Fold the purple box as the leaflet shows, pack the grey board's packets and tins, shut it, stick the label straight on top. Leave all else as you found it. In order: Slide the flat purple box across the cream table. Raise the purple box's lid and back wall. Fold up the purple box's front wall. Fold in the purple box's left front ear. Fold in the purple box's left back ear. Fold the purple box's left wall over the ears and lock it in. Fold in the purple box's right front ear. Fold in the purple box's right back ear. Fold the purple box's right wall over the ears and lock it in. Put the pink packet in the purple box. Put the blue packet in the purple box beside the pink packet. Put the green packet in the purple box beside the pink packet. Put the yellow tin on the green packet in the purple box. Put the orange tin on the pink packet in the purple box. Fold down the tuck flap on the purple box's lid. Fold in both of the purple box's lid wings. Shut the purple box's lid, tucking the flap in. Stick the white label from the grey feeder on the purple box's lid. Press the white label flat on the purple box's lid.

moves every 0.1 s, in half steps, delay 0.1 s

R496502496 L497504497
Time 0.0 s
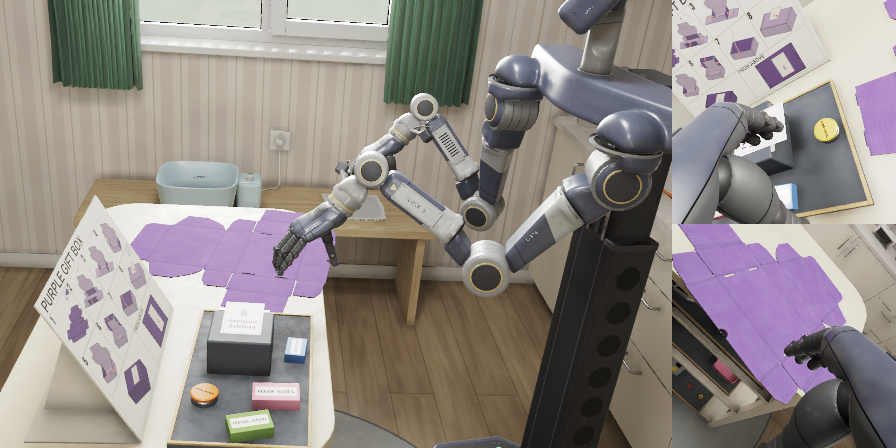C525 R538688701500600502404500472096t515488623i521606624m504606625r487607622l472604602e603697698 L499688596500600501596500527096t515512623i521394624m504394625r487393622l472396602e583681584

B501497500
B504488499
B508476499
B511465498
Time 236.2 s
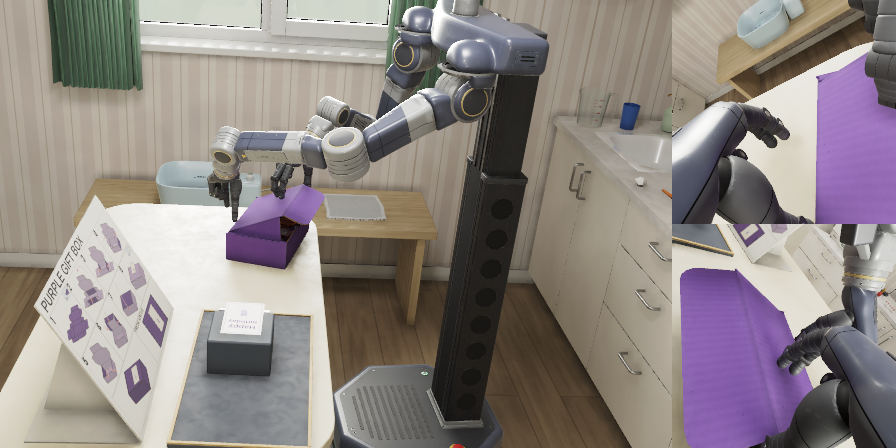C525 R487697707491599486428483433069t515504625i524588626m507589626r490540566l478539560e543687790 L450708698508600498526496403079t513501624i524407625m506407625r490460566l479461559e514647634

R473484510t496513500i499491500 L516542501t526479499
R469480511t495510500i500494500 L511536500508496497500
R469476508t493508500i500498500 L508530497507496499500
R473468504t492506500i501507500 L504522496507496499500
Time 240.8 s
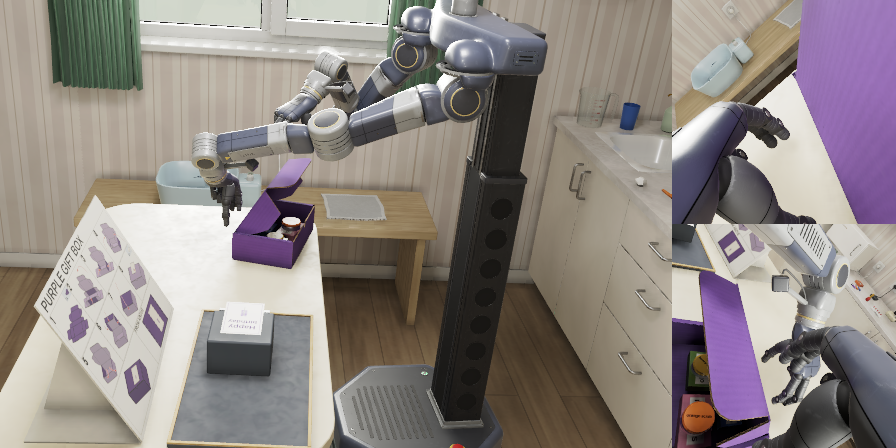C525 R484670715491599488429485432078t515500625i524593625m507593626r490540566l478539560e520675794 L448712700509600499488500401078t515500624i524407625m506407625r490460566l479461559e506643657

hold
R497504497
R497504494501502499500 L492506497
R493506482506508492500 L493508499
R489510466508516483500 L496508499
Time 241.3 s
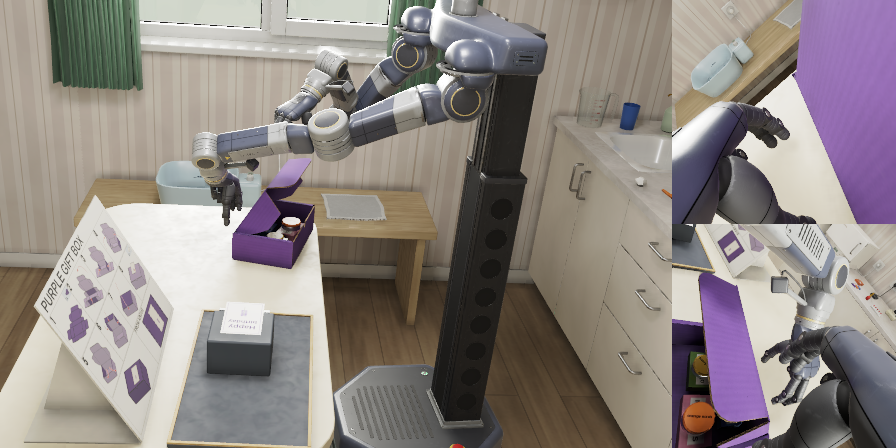C525 R484670715492599488428486432078t515500625i524593625m507593626r490540566l478539560e519674794 L448712700509600499488500401078t515500624i524407625m506407625r490460566l479461559e506643656

R486510460511520480500 L499508499
R486510460511520480500 L499506499
R487510462511520480500 L499506499
R489510463510522479500 L499506501500498500500
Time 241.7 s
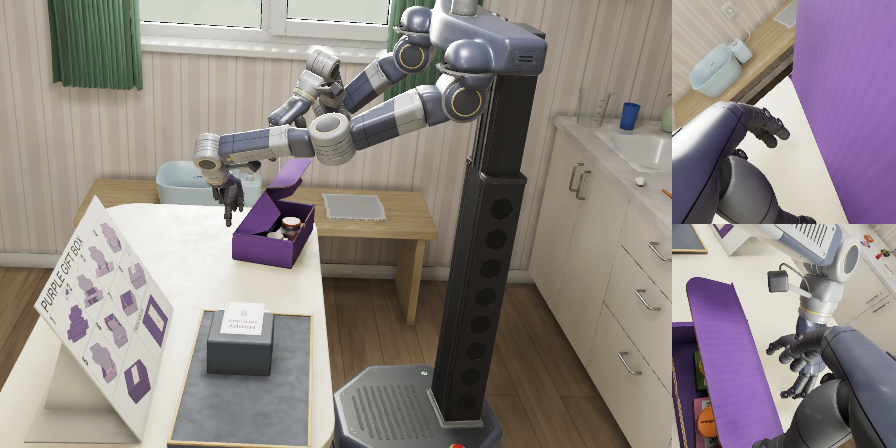C525 R482671708506600497417504444078t515500625i524593625m507593626r490540566l478539560e507668784 L450712700509600499488500401078t515500624i524407625m506407625r490460566l479461559e507645653

R487508462510522479500 L501506501
R487510462511520480500 L503506500
R487510462511520480500e479476470 L501506499
R487512465510520482500 L499506499
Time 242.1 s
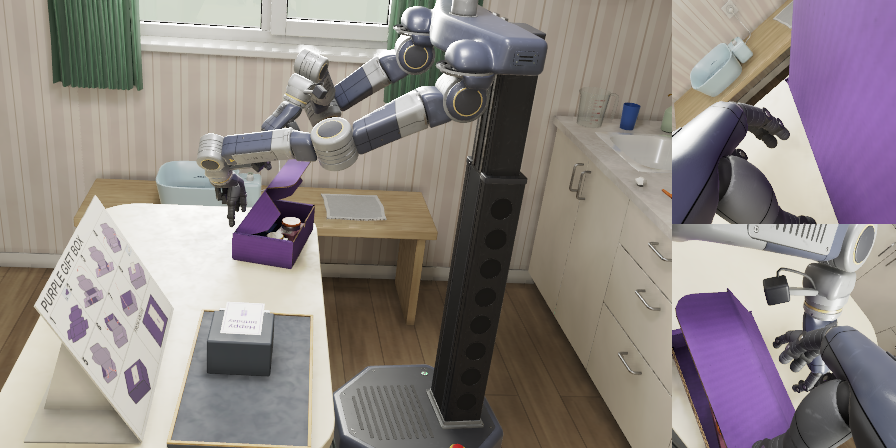C525 R481672701520598502412519457078t515500625i524593625m507593626r490540566l478539560e500662773 L451712701509600499489500401078t515500624i524407625m506407625r490460566l479461559e508646650

R493516482503522483500 L500504500500498497500
R500520500496526484500 L500504500
R503522508492528486500 L501506501
R504524507493524490500 L503506500e503496483
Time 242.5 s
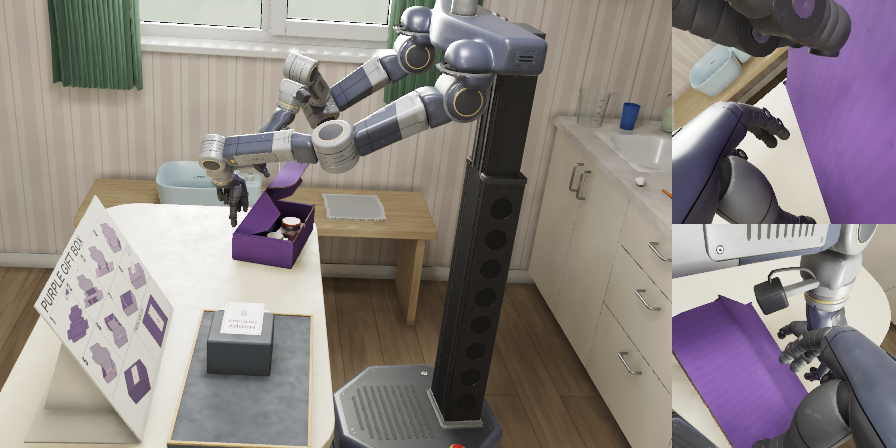C525 R481676698535594498409534476078t515500625i524593625m507593626r490540566l478539560e499661767 L453713701510599499490500401078t515500624i524407625m506407625r490460566l479461559e509647648

R508524500496512504500 L503504497
R513526493499502518500 L503504494
R514530494497504525500 L506506494
R511532497494508528500t501500500 L506504497
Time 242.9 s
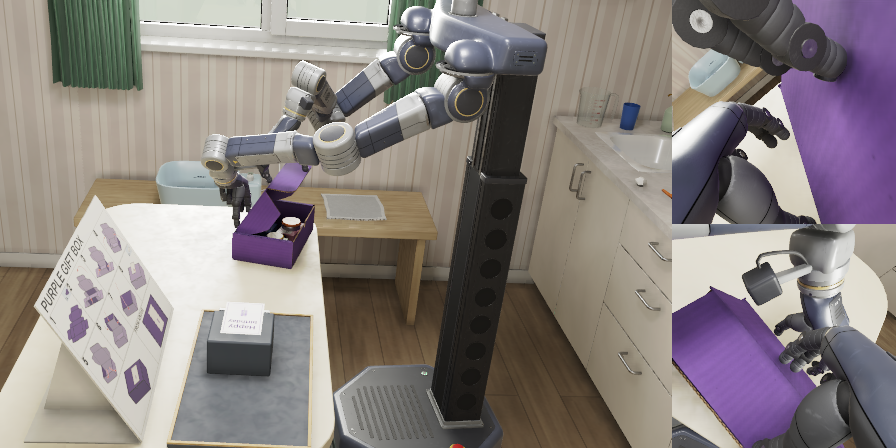C525 R483681698528596492405527483078t514500625i524593625m507593626r490540566l478539560e503666769 L455713701510599499490500401078t515500624i524407625m506407625r490460566l479461559e510647645

R506532497496504530500e537532542
R499530496497496531500
R496530493500488531500 L494506497
R496530490501482530500
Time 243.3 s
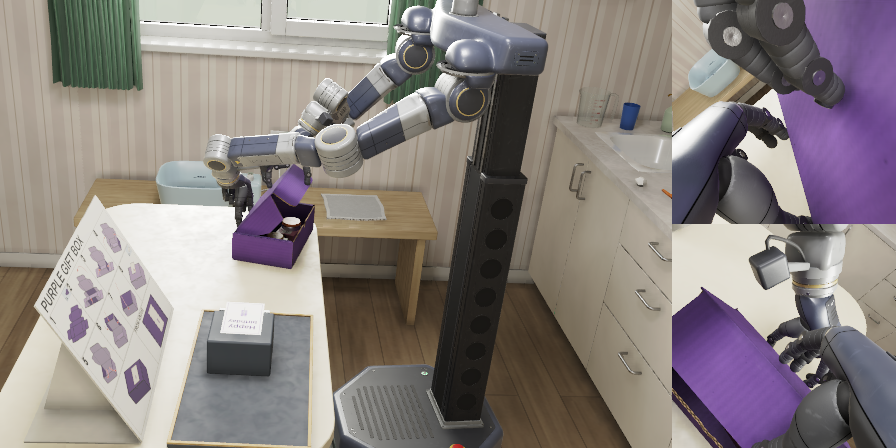C525 R483687698506599488402503482080t515498624i524593625m507593626r490540566l478539560e509672775 L456713701510599499490500401078t515500624i524407625m506407625r490460566l479461559e511648644

R497530489503480528500t500503500
R499530490503480525500
R497520492501488516500t500504500
Rt499505500
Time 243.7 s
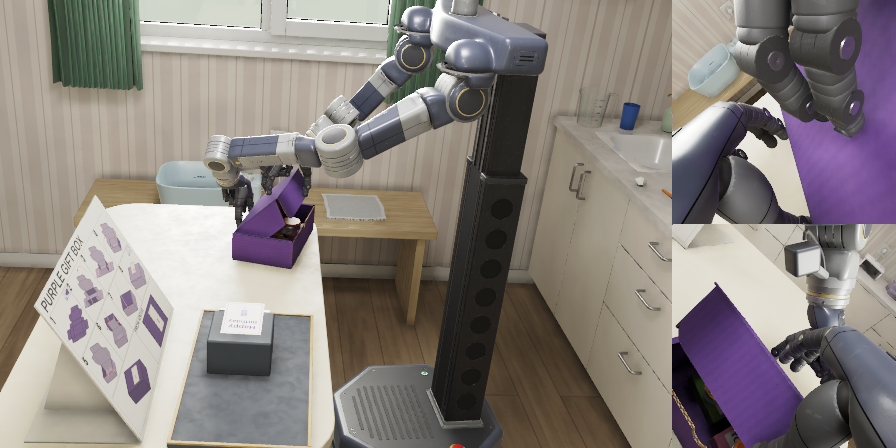C525 R483692697488599489406485468080t516498624i524593625m507593626r490540566l478539560e515676780 L456713701510599499490500401078t515500624i524407625m506407625r490460566l479461559e511648644

Rt499505501
hold
hold
hold
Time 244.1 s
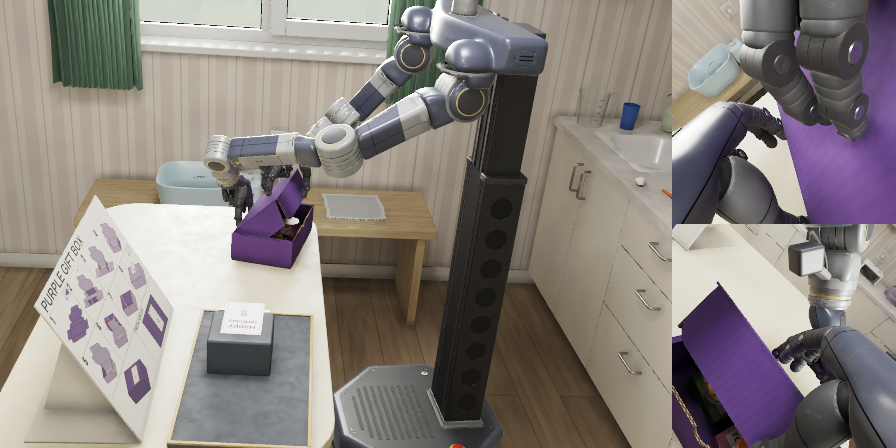C525 R483693697487599489407484468079t515500624i524593625m507593626r490540566l478539560e516676781 L456713701510599499490500401078t515500624i524407625m506407625r490460566l479461559e511648644

Rt500504500 L493504499
hold
L492504497
hold
Rt499503501
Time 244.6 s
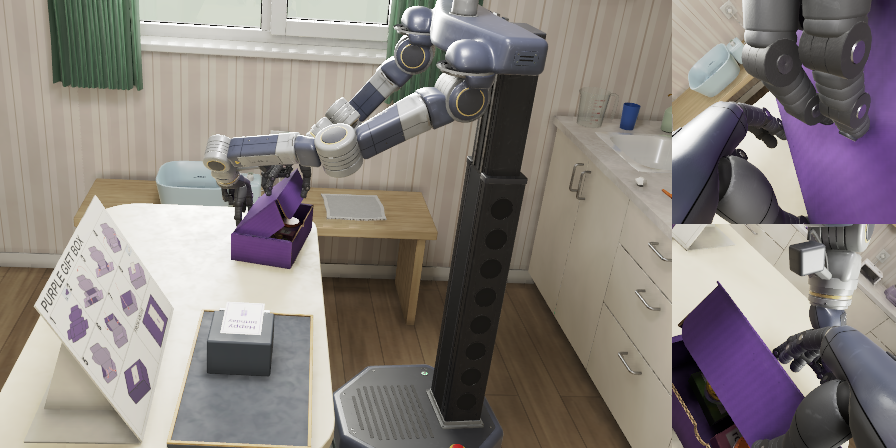C525 R483693697487599489407484468078t515501624i524593625m507593626r490540566l478539560e516676781 L456713701510599499490500401078t515500624i524407625m506407625r490460566l479461559e510648644

hold
R497510494499494507500
R499524490500482517500e527506550
R503534489499476524500e534506559
